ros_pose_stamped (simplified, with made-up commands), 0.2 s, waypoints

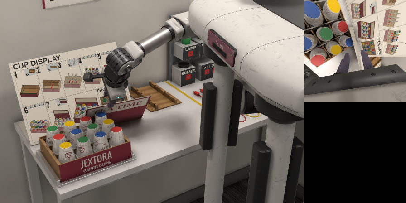R 569 360 183, 56 10 -82, 81 13 57, 34. Base. Camera -751 534 869, 86 -21 -47, -25 -97 -1
pose: {position: {x: 0.5693, y: 0.3601, z: 0.1825}, orientation: {x: 0.620, y: 0.727, z: 0.230, w: 0.188}}
gripper: {position: 0.0340}
base: {forward: 0.0000, left: 0.0000, turn_left: 0.000}

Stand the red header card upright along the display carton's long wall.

pose: {position: {x: 0.5984, y: 0.3527, z: 0.1425}, orientation: {x: 0.620, y: 0.728, z: 0.228, w: 0.186}}
base: {forward: 0.0004, left: 0.0000, turn_left: 0.000}
